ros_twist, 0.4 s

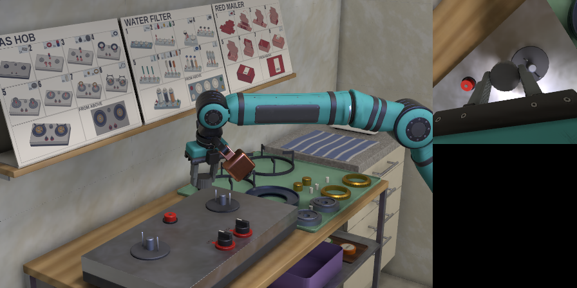R 816 492 173, 21 -12 -97, -49 -87 0, 49. Camera -75 1906 831, 49 -81 -31, -86 -51 0

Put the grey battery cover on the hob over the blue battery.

twist: {linear: {x: 0.056, y: 0.189, z: -0.057}, angular: {x: -0.02, y: 0.01, z: 0.60}}
gripper: {position: 0.038}
